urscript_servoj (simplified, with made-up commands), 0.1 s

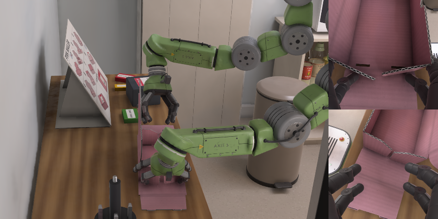R joints 17 -7 60 42 83 -130 17, 509 -179 61, 1 59 -81, 94 27 21, 68, tips 18 -42 145, 18 42 144, -18 42 144, -18 -42 144. L joints 8 3 40 50 81 -122 36, 529 103 28, -2 -63 -78, -100 3 0, 126, tips 18 75 147, 18 -81 144, -18 -50 146, -18 46 146. Torso joints 705. Base. Camera 726 1344 866, -14 -88 -45, -99 14 3
right: servoj([0.2942, -0.1260, 1.0549, 0.7363, 1.4403, -2.2671, 0.2887])
right: rq_move(117)
right: set_thumb([0.018, -0.042, 0.145])
right: set_index([0.018, 0.042, 0.144])
right: set_middle([-0.018, 0.042, 0.144])
right: set_ring([-0.018, -0.042, 0.144])
left: servoj([0.1404, 0.0485, 0.7042, 0.8675, 1.4112, -2.1223, 0.6227])
left: rq_move(0)
left: set_thumb([0.018, 0.075, 0.147])
left: set_index([0.018, -0.081, 0.144])
left: set_middle([-0.018, -0.050, 0.146])
left: set_ring([-0.018, 0.046, 0.146])
set_torso([0.705])
set_base([0.000, 0.000, 0.0000])

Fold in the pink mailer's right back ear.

right: servoj([0.2824, -0.1227, 1.0501, 0.7647, 1.4173, -2.2886, 0.2138])
right: rq_move(116)
right: set_thumb([0.018, -0.042, 0.144])
right: set_index([0.018, 0.043, 0.144])
left: servoj([0.1374, 0.0424, 0.6775, 0.8724, 1.3859, -2.0861, 0.5887])
left: rq_move(1)
left: set_thumb([0.019, 0.078, 0.144])
left: set_index([0.018, -0.072, 0.147])
left: set_middle([-0.018, -0.047, 0.147])
left: set_ring([-0.018, 0.051, 0.147])
